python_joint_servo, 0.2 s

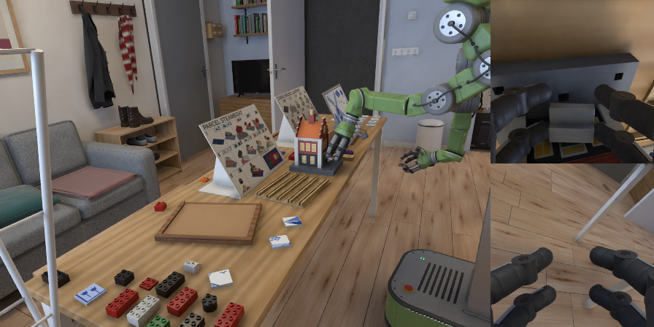R joints 80 -39 52 22 112 -66 -70, 322 -363 636, 88 -22 -42, 5 -84 55, 29, tips 18 -23 147, 18 22 147, -18 22 147, -18 -22 147. L joints -14 -44 85 51 8 -96 -37, 469 189 820, 28 29 -92, -18 95 24, 34, tips 18 25 147, 18 -25 147, -18 -26 147, -18 26 146. Torso joints 713. Base. Camera -82 1417 1278, 61 -72 -34, -78 -63 -7
right.servo_j([1.393, -0.680, 0.903, 0.390, 1.961, -1.149, -1.220])
right.gripper.move(0.029)
right.move_thumb(0.018, -0.023, 0.147)
right.move_index(0.018, 0.022, 0.147)
right.move_middle(-0.018, 0.022, 0.147)
right.move_ring(-0.018, -0.022, 0.147)
left.servo_j([-0.249, -0.769, 1.491, 0.884, 0.147, -1.677, -0.643])
left.gripper.move(0.034)
left.move_thumb(0.018, 0.025, 0.147)
left.move_index(0.018, -0.025, 0.147)
left.move_middle(-0.018, -0.026, 0.147)
left.move_ring(-0.018, 0.026, 0.146)
torso.move(0.713)
base.move(0.000, 0.000, 0.000)

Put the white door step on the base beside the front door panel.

right.servo_j([1.392, -0.680, 0.902, 0.390, 1.962, -1.149, -1.220])
right.gripper.move(0.030)
right.move_index(0.018, 0.023, 0.147)
right.move_middle(-0.018, 0.023, 0.147)
right.move_ring(-0.018, -0.023, 0.147)
left.servo_j([-0.255, -0.728, 1.487, 0.838, 0.167, -1.714, -0.602])
left.gripper.move(0.035)
left.move_thumb(0.018, 0.026, 0.146)
left.move_index(0.018, -0.026, 0.147)
left.move_middle(-0.018, -0.017, 0.144)
left.move_ring(-0.018, 0.016, 0.144)
